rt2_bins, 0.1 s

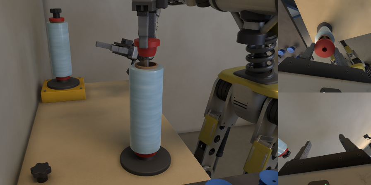R 401 -362 266, 94 16 29, -17 99 0, 93. L 447 19 353, 0 0 -100, -71 -71 0, 62. Base. Camera 787 581 470, -46 -81 -36, -87 49 0

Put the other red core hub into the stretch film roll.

0 128 128 128 128 128 128 39 128 128 122 128 128 128 144 128 128 128
